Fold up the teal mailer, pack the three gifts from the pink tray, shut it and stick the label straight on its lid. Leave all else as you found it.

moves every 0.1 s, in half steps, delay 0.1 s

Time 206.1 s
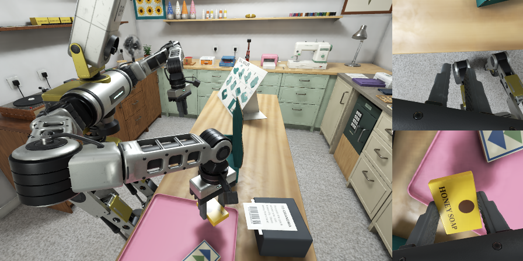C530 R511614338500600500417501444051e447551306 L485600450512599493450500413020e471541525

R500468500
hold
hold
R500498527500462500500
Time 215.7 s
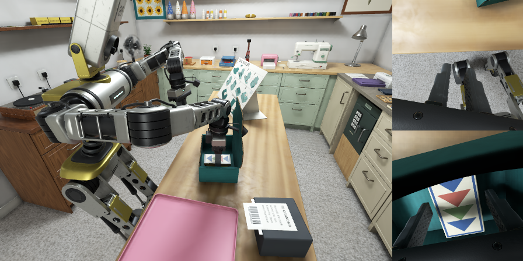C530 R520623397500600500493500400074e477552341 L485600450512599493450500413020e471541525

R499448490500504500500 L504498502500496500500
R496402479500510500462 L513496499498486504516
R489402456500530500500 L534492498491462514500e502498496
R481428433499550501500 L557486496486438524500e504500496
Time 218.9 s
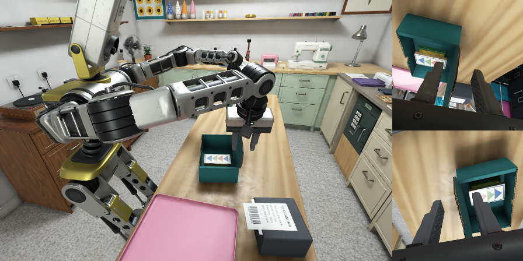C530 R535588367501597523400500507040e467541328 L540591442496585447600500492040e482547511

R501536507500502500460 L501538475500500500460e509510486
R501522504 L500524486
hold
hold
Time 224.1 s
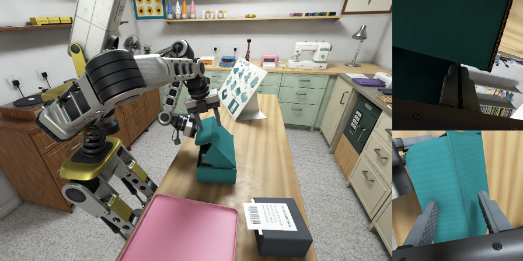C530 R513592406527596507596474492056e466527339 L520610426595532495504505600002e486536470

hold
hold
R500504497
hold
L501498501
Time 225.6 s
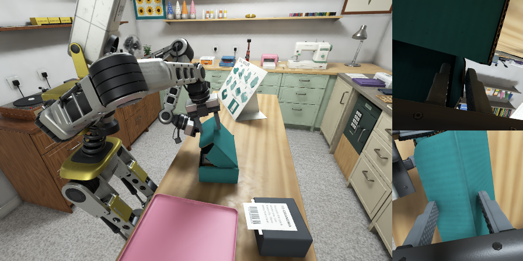C530 R513594406526596507596475492056e467528339 L521609427594533496503504600022e486535471

L438480501
L431460517498500507500
L471444551496504525500e464426605
L512438574494508541478e430408677
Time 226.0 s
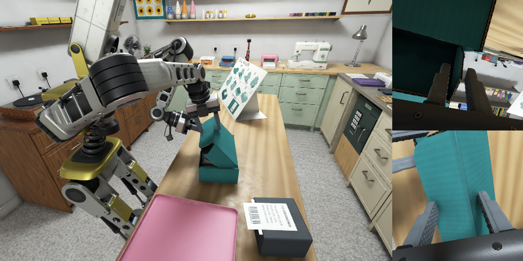C530 R513594406526596507596475492056e467528339 L511604428594535496503505600022e485532473

L536442562493510548500e412432684
L551448540491512552500e412462646
L562452522490512553500e434486597
L568462505488514552500e481520556
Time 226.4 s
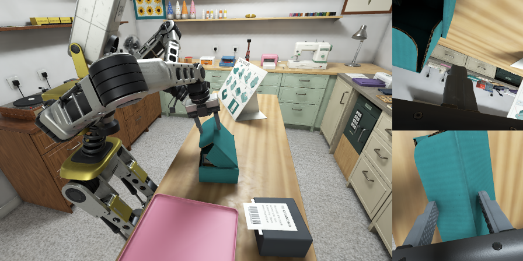C530 R513594406526596507596475492056e467528339 L517592441576564488507510599000e469518507

L574474494488514552500e525550526
L573490484490512551500e550554492
L568510470491512546500
L565522458491512544500
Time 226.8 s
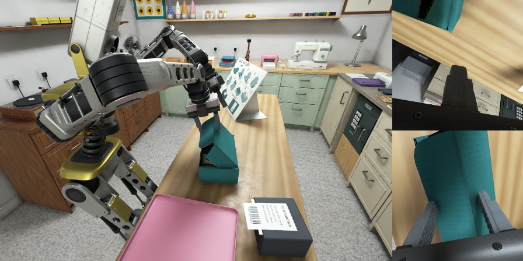C530 R513594406526596507596475492056e467528339 L533586440545586476509522597000e471525514

L561536451492510541500
L552550441493510537500
L542564434495508530500
L522582424496506523500
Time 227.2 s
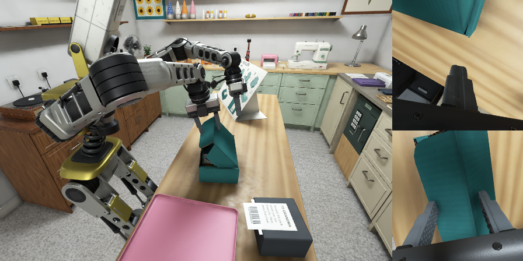C530 R513594406526596507596475492056e467528339 L545593430514594469509530595000e485538496

L504600417497504517500
L492600418498502510500
L484590427498500507500
L475562450
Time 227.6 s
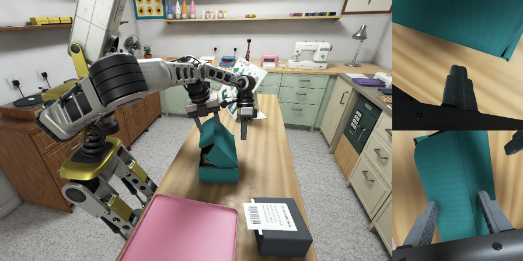C530 R513594406526596507596475492056e467528339 L547613412499594466508534594000e491554475

R501504499 L470532471
R507518499 L479510489
R513536499 L492502497500500500500
R514544498
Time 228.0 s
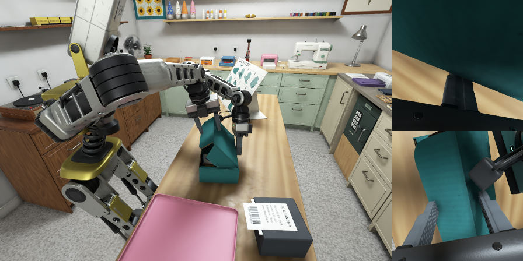C530 R513595406526596507596475492056e467528339 L541622404498594466507534594000e491557472

R511542498
R509538497
R507536499
R504534499499500501497
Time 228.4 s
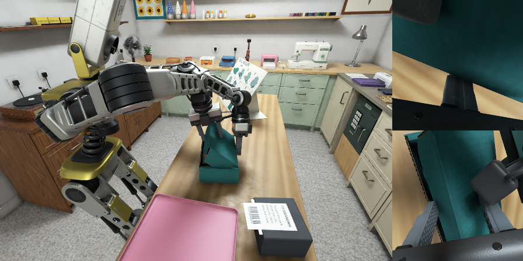C530 R515603406526596507596475492057e470532339 L541622404498594466507534594000e491557473

R501532499498500504496
R499530499501498507490
R497526500501498510522
R486520500
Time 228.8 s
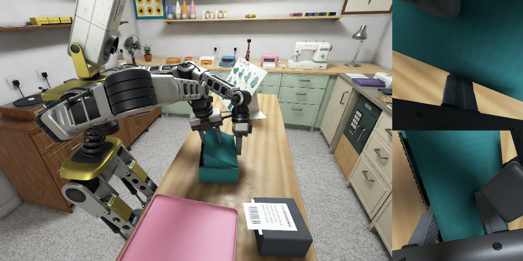C530 R516608406525597507597476492048e471534340 L541622404497594466507534594000e491557472

R474514502500500506524
R469506502
R472508502
R482518501 L501500501
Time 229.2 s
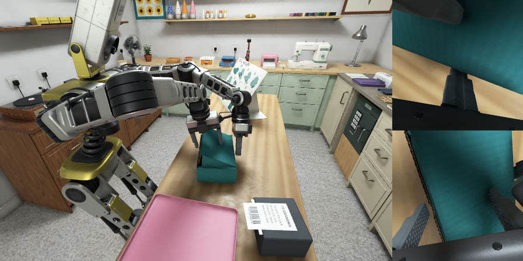C530 R511610406522597507597478492084e471535340 L541622404497594466507534594000e491557473

R489528500
R492534500
R497532500
R499526499e504506504
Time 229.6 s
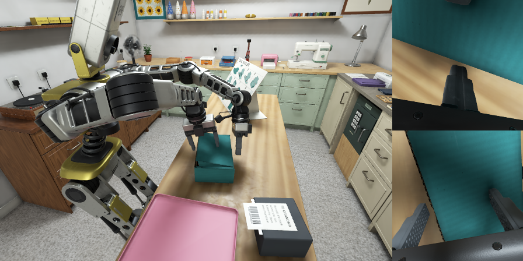C530 R509614406522597507597478492084e471536340 L541622405497594466507534594000e491557473

R500518500
R500514500
hold
hold
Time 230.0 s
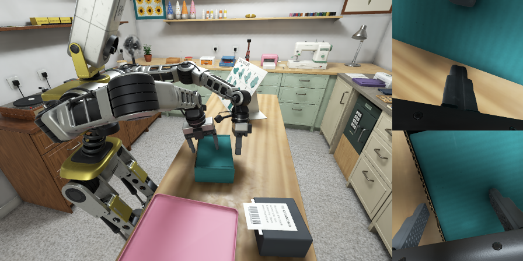C530 R509617406523597507597478492083e472536340 L541622404497594466507534594000e491557473

hold
hold
L503504500
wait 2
L501502499
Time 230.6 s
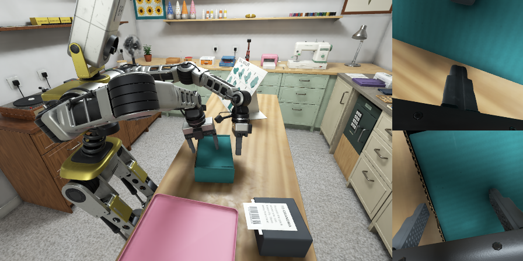C530 R509617406523597507597477492083e472536340 L541622404497594466507534594000e491558472

hold
R500508497501498504486 L503496500
R502474496 L507464507
R502438490501498504460 L511428515
R511418468506492497460 L502416523506500497500
R513426441510482490500 L489426524513500496500
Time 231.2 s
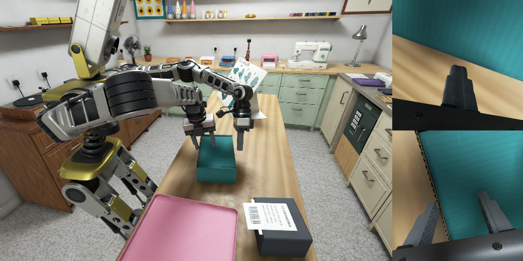C530 R509610405522597507597478493040e470534338 L542614406497594466507534594000e491554473

R519446411513472485500 L475444523520498495500e485438514
R522462392515466478500 L467456523523498492500
R521470382516464474500 L467464523523498492500
R520474380516462474500 L471470519519498494500
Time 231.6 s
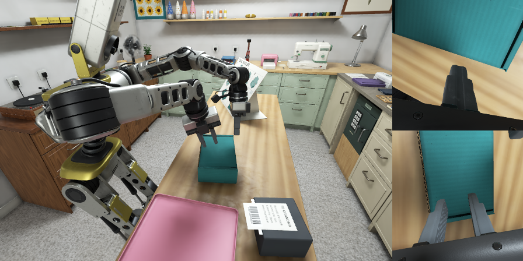C530 R513598388531593521594467508030e455536317 L538601411502598478508522597000e488541477

R520482378515464472500 L481480515513500496500
R520488375514466468500e403560440 L487488509507500499500
R520494375512466466500e414552457 L493494504504500499500
R518496376514466465496
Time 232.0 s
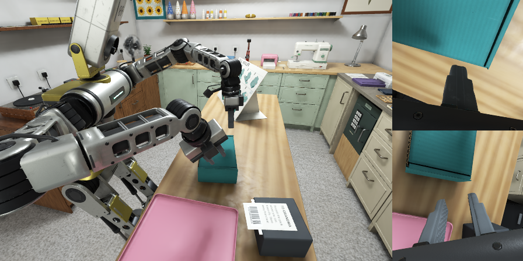C530 R517593361541581541580446527030e433550299 L533596415506599488508511599000e486535478

R518504379513468464500
R518510382511468459500
R517514383510470455500
R518518385510472455500
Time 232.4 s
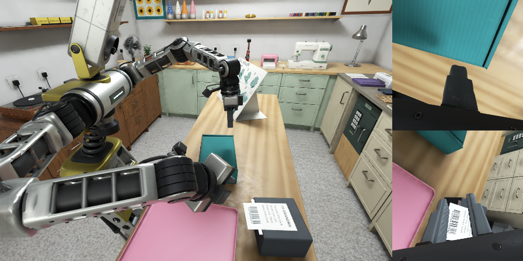C530 R520594334549564560554424537026e421559295 L533596415507599489508510599000e486534478

R513514420507480466500
R507506469
hold
L500500500
